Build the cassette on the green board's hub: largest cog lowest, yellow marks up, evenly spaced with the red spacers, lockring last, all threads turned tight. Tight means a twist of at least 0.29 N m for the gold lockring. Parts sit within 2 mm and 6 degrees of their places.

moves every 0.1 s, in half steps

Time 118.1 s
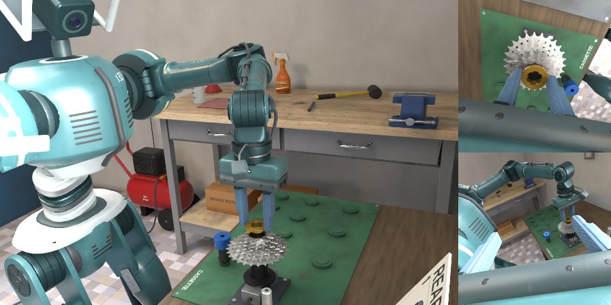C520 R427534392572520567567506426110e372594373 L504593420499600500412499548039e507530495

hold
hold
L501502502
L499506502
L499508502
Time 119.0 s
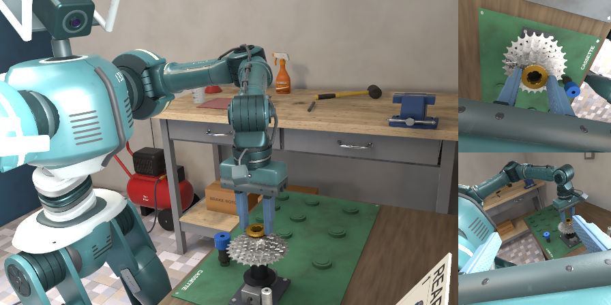C520 R427534392572520567567506426110e372594373 L505595421500600500412500548039e508531495

L500504500
hold
L500504500500504500500
L500504500500528500500
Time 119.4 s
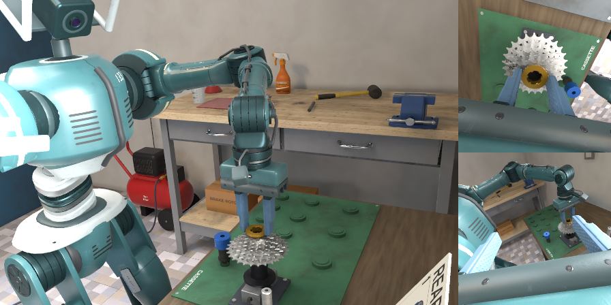C520 R427534392572520567567506426110e372594373 L505596420499600500413500549039e508531495

L499504502501558498500e500500500
L499504502501586498500
L499504502501604498500
L499504502500614500500e502508501
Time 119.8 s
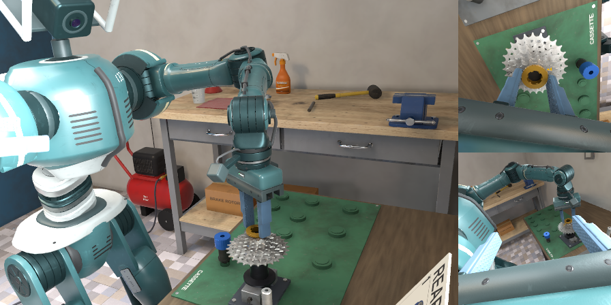C520 R427534392572520567567506426110e372594373 L505596420500600500446500584039e508532495

L499504502500616500500
L499504502501614498500
L499504502501614498500e501504502
L499504502502616499500
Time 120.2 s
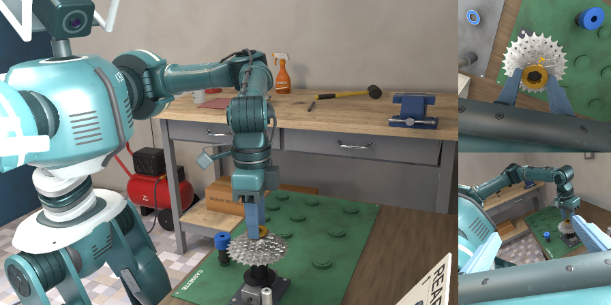C520 R427534392572520567567506426110e372594373 L505596420501600500528500596039e508533495

L501504502502616499500
L501504504502614499500
L501504504502616499500e501504498
L501502502502616499500
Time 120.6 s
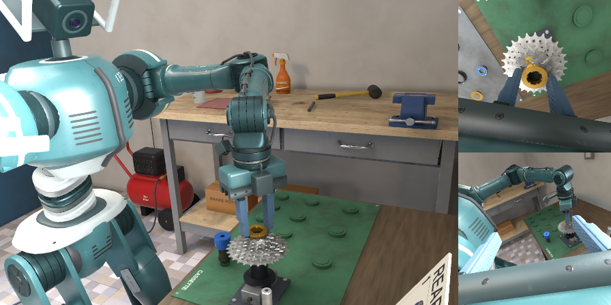C520 R427534392572520567567506426110e372594373 L505596420501600499591500541039e508535496

L501502502502614499500
L501502502501614498500e501502498
L501502502501614496500
L501502502501616496500
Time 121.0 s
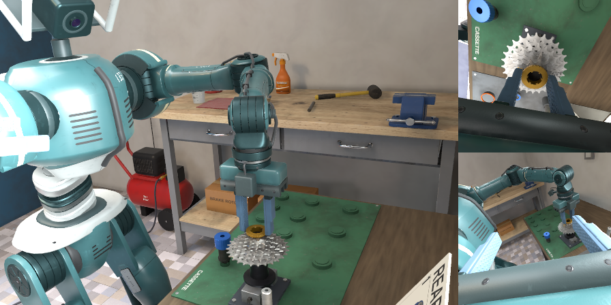C520 R427534392572520567567506426110e372594373 L505596420500600499591500458039e508536496

L501502502501616498500
L501502502501614498500e501504498
L502502501501614498500
L502502501501614498500e500502500
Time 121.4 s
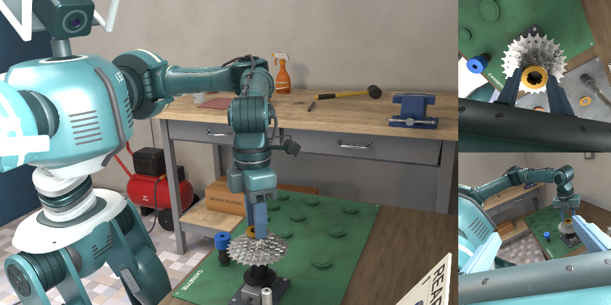C520 R427534392572520567567506426110e372594373 L505596420500600500517500401039e509537496

L502502501501614498500
L502502501501614498500
L502502501501612498500e501504504
L502502501500594500500
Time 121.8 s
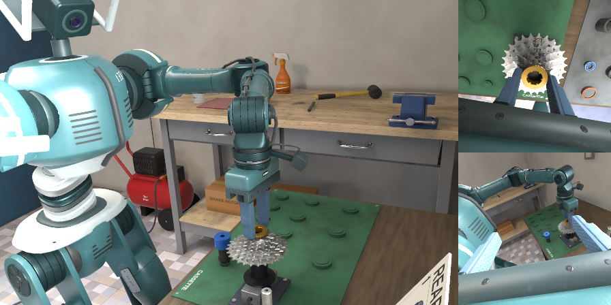C520 R427534392572520567567506426110e372594373 L505596420500600499436499423039e509538496

L502502501500572500500
L502502501501542498500
hold
hold
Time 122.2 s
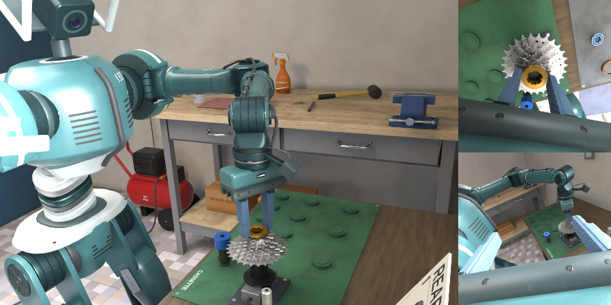C520 R427534392572520567567506426110e372594373 L504596420499600499414499449039e509539496

hold
L502502501500500500510
L502502501500500500509
hold
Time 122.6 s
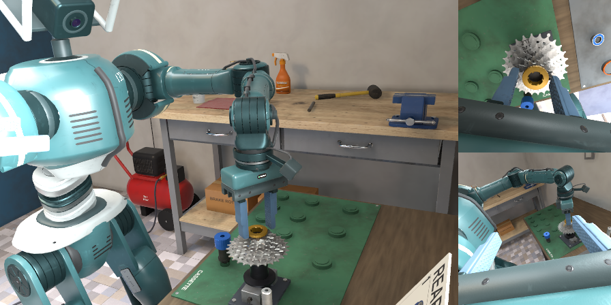C520 R427534392572520567567506426110e372594373 L505596421499600499414499449048e509539496

hold
L498500499501484498500e499494498
L499500502501456498500
L499500502500428500500e500492500
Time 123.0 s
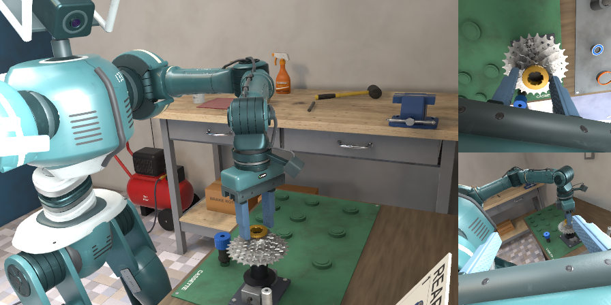C520 R427534392572520567567506426110e372594373 L505596421500600500427500431048e509538496

L500500500499404502500
L500500500499392502500
L500500500500388500500e499494498
L500500500500386500500
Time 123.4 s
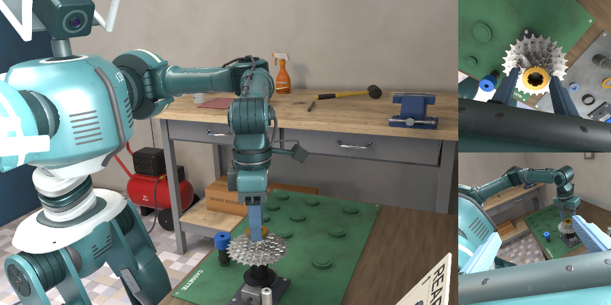C520 R427534392572520567567506426110e372594373 L505596421501600500500500400048e509537496

L500500500499386502500
L500500500499386502500e499494502
L500500500500386500500
L501498498500386500500
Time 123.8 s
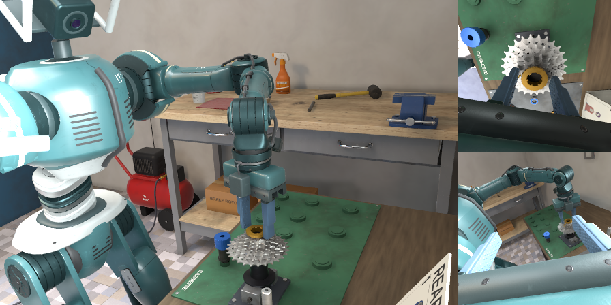C520 R427534392572520567567506426110e372594372 L505596421501600500576500435048e508536495

L500500500499388502500e500496500
L500500500499388502500
L500500500499386502500
L500502500500386500500e498490499
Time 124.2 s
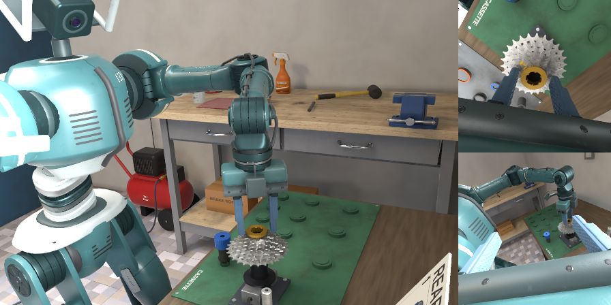C520 R427534392572520567567506426110e372594373 L505596421500600500599500515048e508536495

L500500500500386500500
L498498499499386502500
L500500500499388502500
L500502500500388500500e498490499
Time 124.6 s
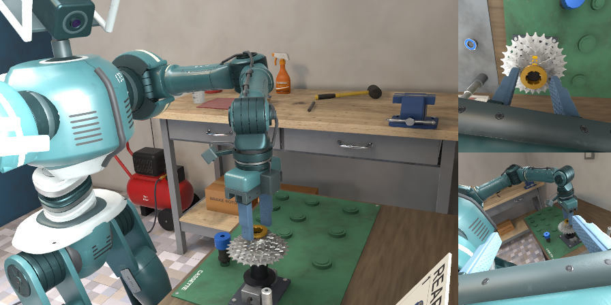C520 R427534392572520567567506426110e372594373 L505596421500600500562500579048e508535495

L500500500500386500500
L498498499498386499500
L500500500498386499500e499490502
L502500501499388502500
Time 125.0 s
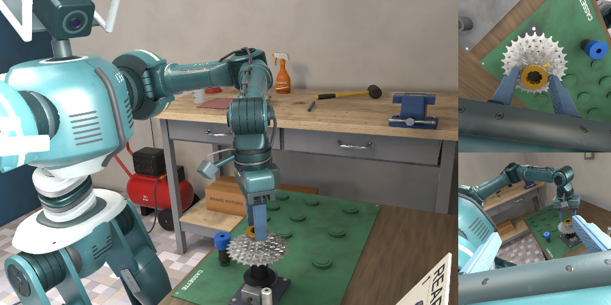C520 R427534392572520567567506426110e372594373 L505596421501600500480500598048e508533495

L500500500499386502500
L498500499499396502500e498490499
L500500500500416500500
L502500501500444500500
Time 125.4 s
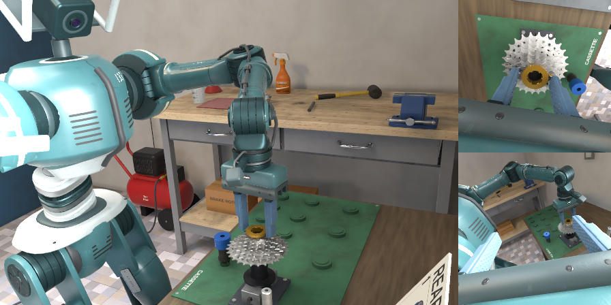C520 R427534392572520567567506426110e372594373 L505596421500600500418500557048e507531495

L500500500500474500500
hold
hold
hold
L498498499498500499460
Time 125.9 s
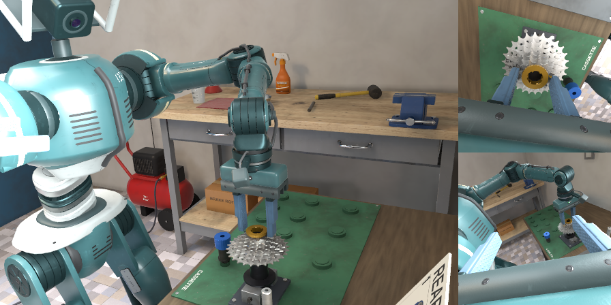C520 R427534392572520567567506426110e372594373 L505596421500600500412500547048e507531495

L498498499498500499460
L500500500500500500460
L498500499500500500490
L498500499500506500490
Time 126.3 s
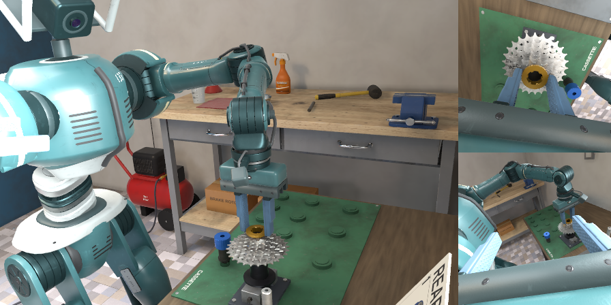C520 R427534392572520567567506426110e372594373 L505596421501600500412501548039e507531495

L500500500500530500490
L500500500500558500500
L500500500500584500500
L498500499500604500500e501504498
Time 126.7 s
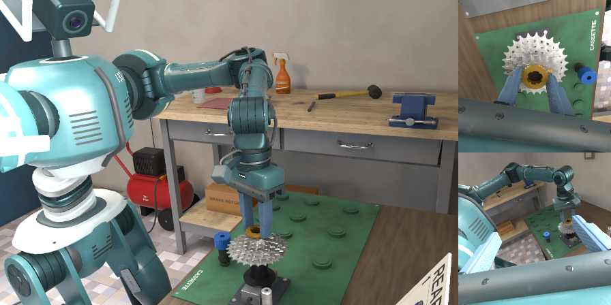C520 R427534392572520567567506426110e372594373 L505596420500600499446501584039e508532495

L498500499501612498500
L498500499501614498500
L500500500501614498500
L499500502500614500500e502506501
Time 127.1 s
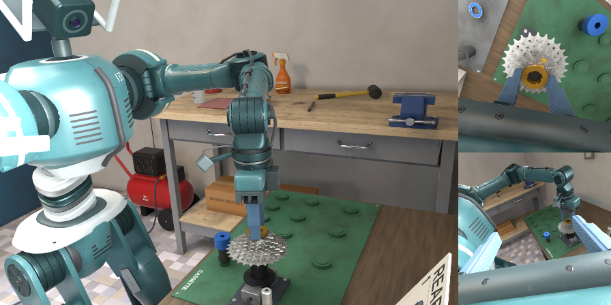C520 R427534392572520567567506426110e372594373 L505596420500600499529501596039e508534495

L499500502502614499500
L499500502502614499500
L499500502502614499500e499502498
L499500502501614498500
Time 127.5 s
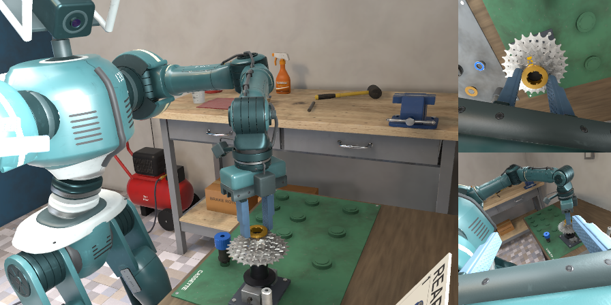C520 R427534392572520567567506426110e372594373 L505596420499600499591501541039e508535496

L499500502501614496500
L499500502501612496500e499502496
L499500502501612496500
L499500502501614496500
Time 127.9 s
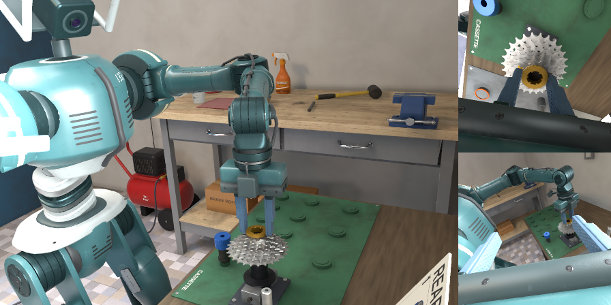C520 R427534392572520567567506426110e372594373 L504596420499600499595500468039e508536496

L499500502501614496500e499502496
L499500502501614496500
L500500500501614498500
L500500500499616498500e501502502
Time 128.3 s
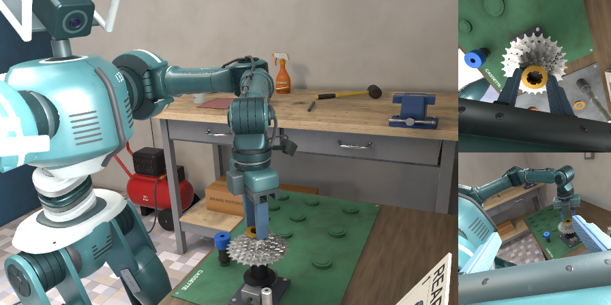C520 R427534392572520567567506426110e372594373 L504596420500600500527500404039e508538495

L500500500499614498500
L502500501501614498500
L502500501500614500500e501498504
L500500500500610500500
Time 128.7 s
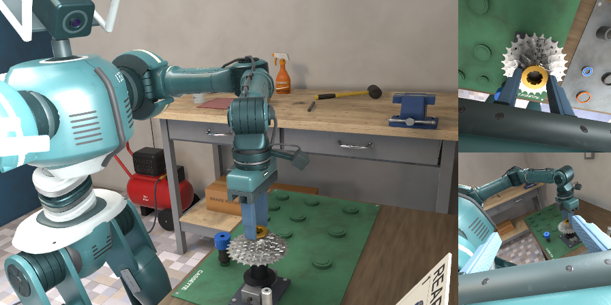C520 R427534392572520567567506426110e372594373 L504596420500600500444500417039e508538495

L500500500501594498500
L500500500501574498500
L500500500501542498500
hold
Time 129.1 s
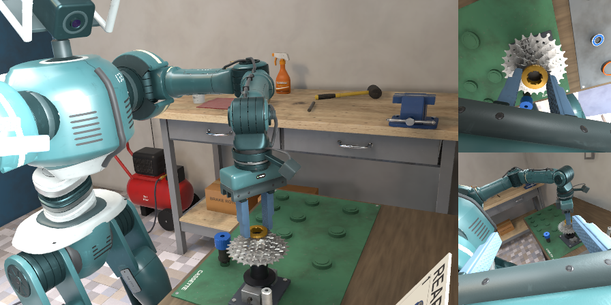C520 R427534392572520567567506426110e372594372 L504596420500600499414499449039e509539496

hold
L500500500500500500510
L500500500500496500500
L500500500500472500500
L500498500500444500500e500494500
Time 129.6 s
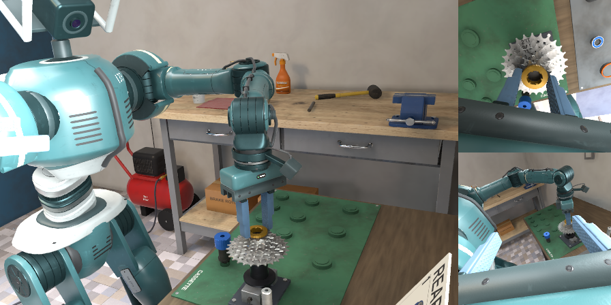C520 R427534392572520567567506426110e372594372 L504596420500600499419499442044e509539496

L500500500500416500500
L500500500500396500500e499492498
L500500500499388502500
L500498500499386502500
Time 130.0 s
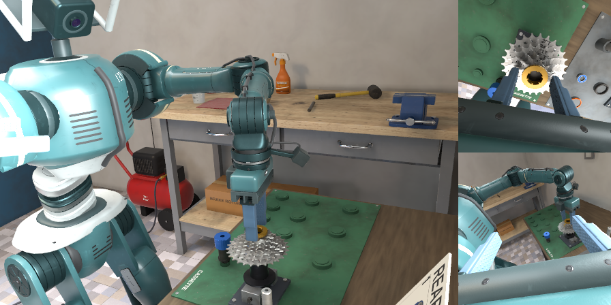C520 R427534392572520567567506426110e372594373 L504596420500600499468500405049e509538496

L500500500499386502500e499492498
L500500500499386502500
L500500500499386502500
L500500500499386502500
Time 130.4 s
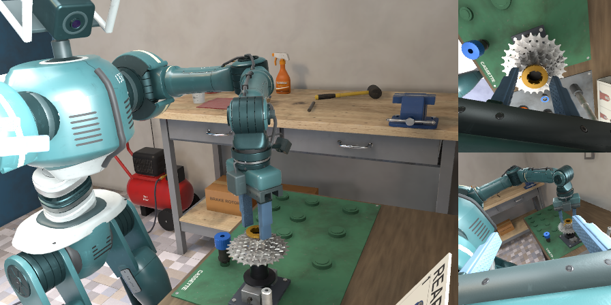C520 R427534392572520567567506426110e372594372 L504596420500600499560499420049e509537496

L500500500499386502500e499494496
L500500500499386502500
L500500500499388502500
L500502500501386502500e498494499
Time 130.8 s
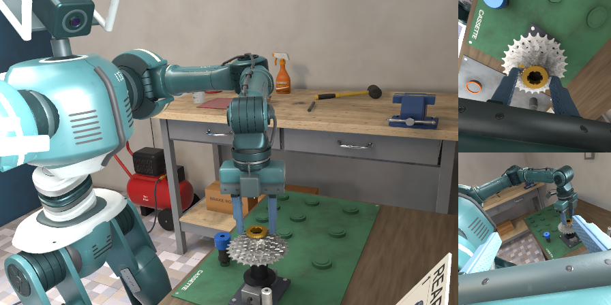C520 R427534392572520567567506426110e372594373 L504596420500600499600500493049e509536496

L502500501501386502500
L500500500500386500500
L500500500500388500500e498490499
L500500500499388502500
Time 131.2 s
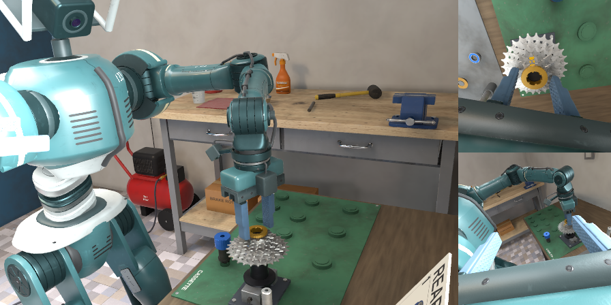C520 R427534392572520567567506426110e372594373 L505596421500600500570500571049e508534495

L500498500498386501500
L498500499499386502500e499494502
L500500500499386502500
L500500500499386502500e498486499
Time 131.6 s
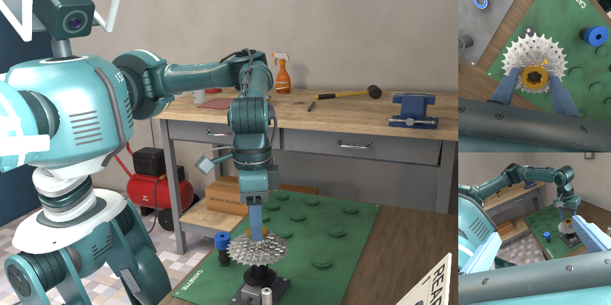C520 R427534392572520567567506426110e372594373 L504596420500600500492500600049e508533495

L500500500500386500500
L500500500500390500500
L500500500499406502500
L500500500499428502500
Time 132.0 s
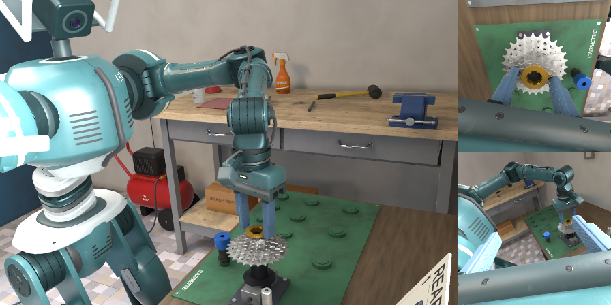C520 R427534392572520567567506426110e372594373 L504596420500600500423500563049e508532495

L500500500500460500500
hold
L500500500500498500500
hold
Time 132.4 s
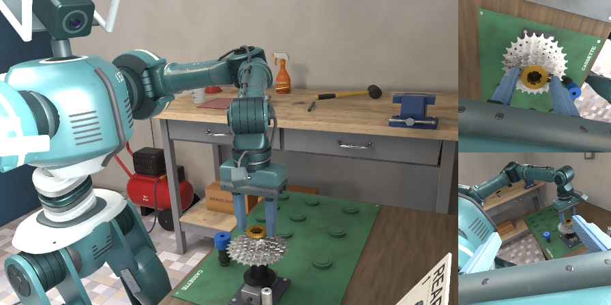C520 R427534392572520567567506426110e372594373 L504596420500600500412500548049e508531495

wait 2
L502500501500500500460
L502500501500500500460
L500502500500500500460
L500502500500500500461
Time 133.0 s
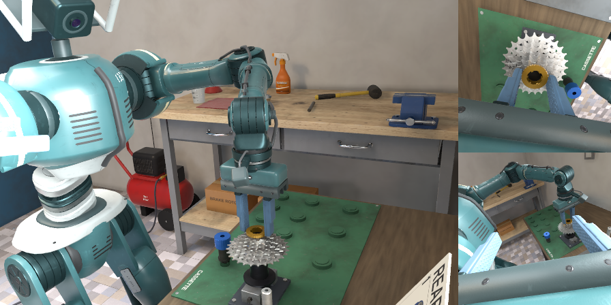C520 R427534392572520567567506426110e372594373 L505596421500600500412500548039e508532495

L500502500500506500500
L500502500500530500500e499496502
L500502500500558500500
L500502500501584498500
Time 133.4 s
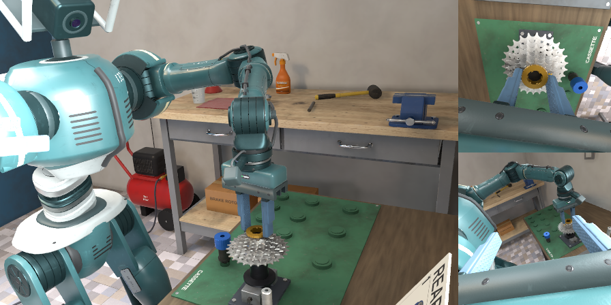C520 R427534392572520567567506426110e372594373 L505596420500600500425500566038e508531495

L500502500501604498500
L500502500501612498500e501506502
L500502500500614500500
L500502500500614500500
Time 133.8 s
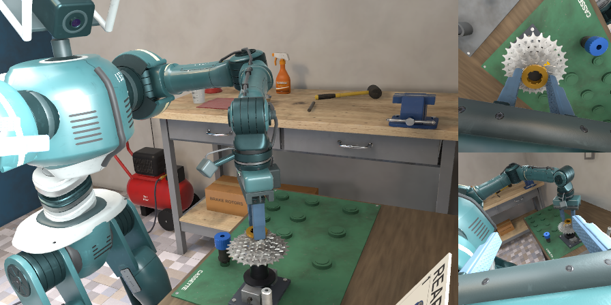C520 R427534392572520567567506426110e372594373 L505596420500600500497500600038e508533495

L500502500500614500500e501502504
L500502500501614498500
L499502502499614498500
L499502502500614500500
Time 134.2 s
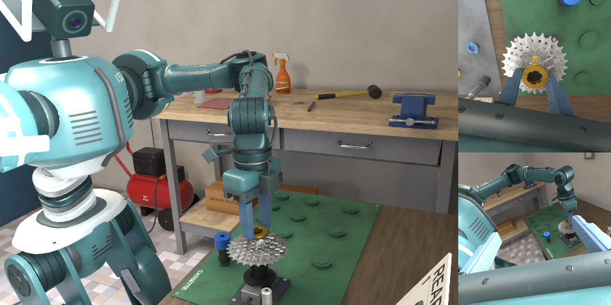C520 R427534392572520567567506426110e372594373 L505596420500600499574500567038e508535495

L499502502502614501500e500504500
L499502502501614498500
L499502502501614498500
L501502502501614498500
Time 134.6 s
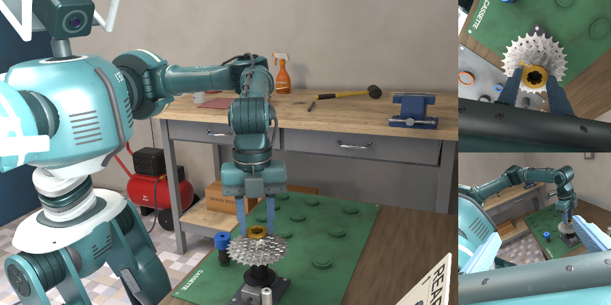C520 R427534392572520567567506426110e372594373 L504596420499600499599501487038e508536496

L501502502501614498500e500500500
L501502502501614496500
L502502501501614496500
L502500501499614498500
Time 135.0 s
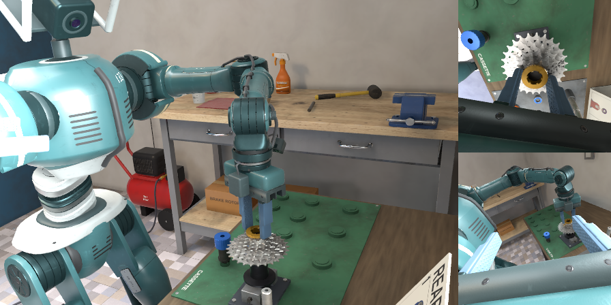C520 R427534392572520567567506426110e372594373 L504596420499600500555500416038e508537495

L502500501499614498500e501502502
L502500501499614498500
L502500501499612498500e501500502
L502500501499612498500
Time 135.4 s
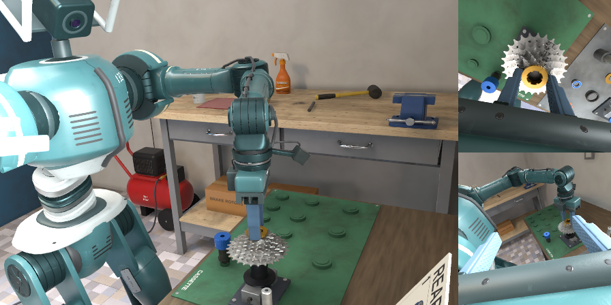C520 R427534392572520567567506426110e372594373 L504596420499600500473500404038e508538495

L502500501499610498500
L502500501500596500500e500500500
L502500501500574500500
L502500501501542498500
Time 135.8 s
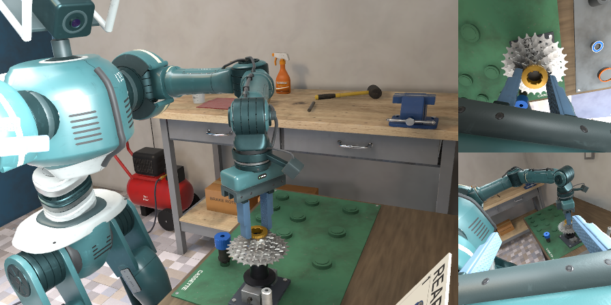C520 R427534392572520567567506426110e372594373 L504596420499600500420500440038e509538495

hold
hold
L500500500500500500510
L500500500500494500500
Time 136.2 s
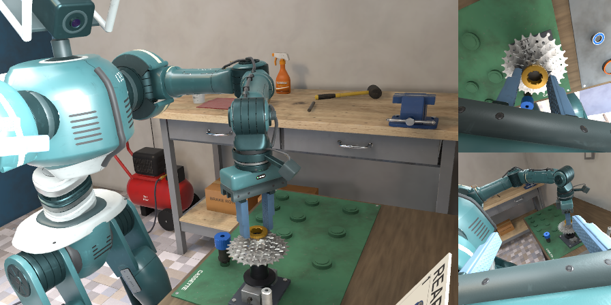C520 R427534392572520567567506426110e372594373 L504596420499600500413499450040e509539496

L500500500500470500500
L500500500500444500500
L500500500500416500500e500496500
L500500500500396500500
